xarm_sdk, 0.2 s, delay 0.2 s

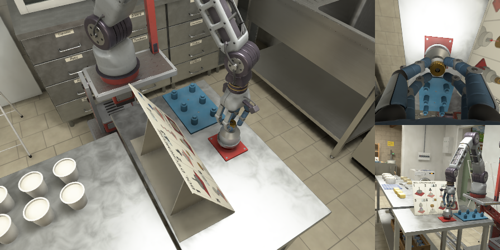R 693 235 988, 1 0 -100, 13 -99 0, 24, tips 19 -20 147, 18 20 147, -18 20 146, -18 -20 147. Base. Camera 1151 -187 1657, -58 32 -75, 49 87 -1
arm.set_servo_cartesian([692.7, 235.4, 987.5, 179.9, -0.5, 7.3])
arm.set_gripper_position(160)
arm.move_thumb(18.5, -19.7, 146.5)
arm.move_index(18.4, 20.0, 146.6)
arm.move_middle(-18.4, 19.9, 146.4)
arm.move_ring(-18.4, -19.8, 146.9)
base.move(0.0, 0.0, 0.0)

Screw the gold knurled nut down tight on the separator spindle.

arm.set_servo_cartesian([693.2, 235.1, 987.5, 179.8, -0.3, 64.6])
arm.set_gripper_position(159)
arm.move_thumb(18.5, -19.5, 146.5)
arm.move_index(18.4, 19.2, 146.7)
arm.move_middle(-18.4, 19.9, 146.3)
arm.move_ring(-18.4, -19.9, 147.0)
base.move(-0.1, -0.1, 0.0)
